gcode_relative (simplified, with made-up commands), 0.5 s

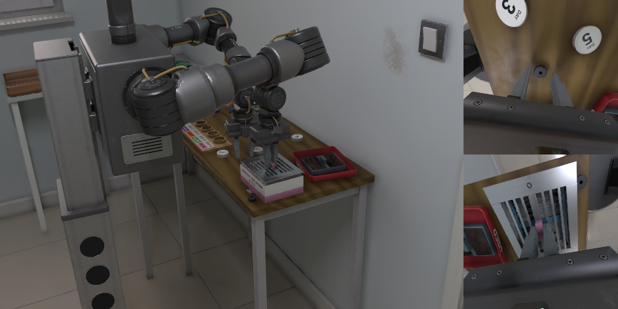R 438 21 864, 0 0 -100, -100 -9 0, 11. L 423 204 817, 0 0 -100, 99 -14 0, 36. Base. Camera -133 -1324 1592, 29 86 -43, 94 -34 -5

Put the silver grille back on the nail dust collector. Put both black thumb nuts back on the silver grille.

T1 G91 G1 X0.3 Y0.4 Z-8.8 A0.0 B0.0 C0.0 S7.6
